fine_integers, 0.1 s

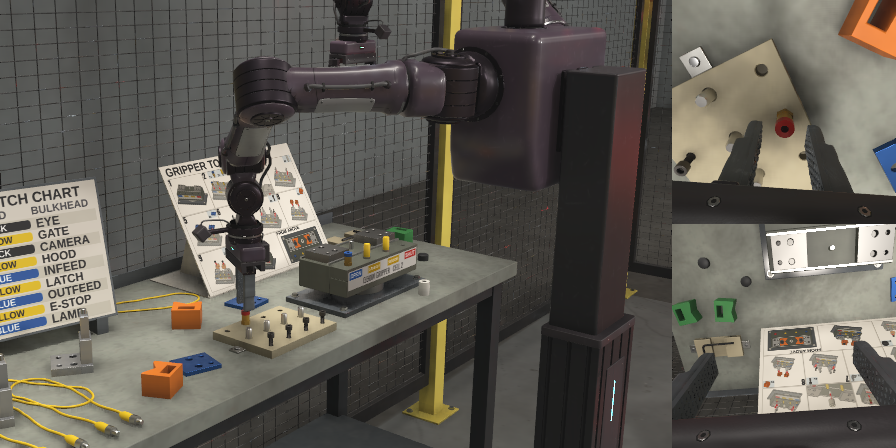R 530 -122 400, 0 0 -100, 0 100 0, 110. L 451 312 52, 0 0 -100, 87 -50 0, 34. Base. Camera -737 1559 657, 59 -76 -25, -79 -62 1
52991,-12209,40043,2,-31402,32,11000,45121,31155,5197,27175,15760,17,3445,0,0,0

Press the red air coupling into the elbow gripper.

53022,-12222,40028,0,-31408,14,11000,45105,31063,3088,27177,15751,29,3445,-15,-3,1
